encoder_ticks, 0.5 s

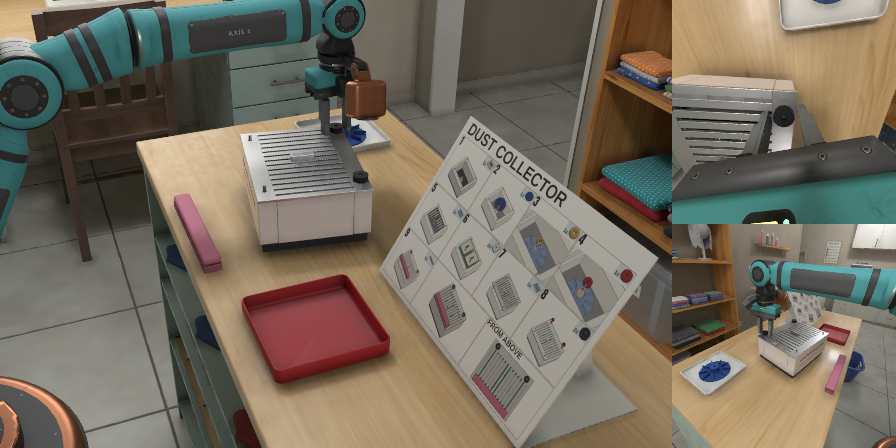R joints 20 22 68 0 90 86, 832 -277 129, 0 0 -100, 96 -28 0, 36. Camera -144 -1240 775, 60 59 -54, 70 -71 1
2273,2300,2821,2049,3067,3032,36

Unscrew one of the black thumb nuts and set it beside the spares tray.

2273,2300,2821,2047,3068,3753,36
